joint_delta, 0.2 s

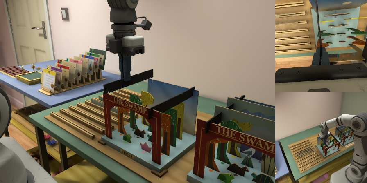R joints -11 12 119 0 49 9, 478 84 213, 1 0 -100, 3 -100 0, 2. Torso joints 475. Base. Camera 21 -421 411, 67 66 -34, 70 -71 -1

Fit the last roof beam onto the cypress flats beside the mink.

R501506494500500499498
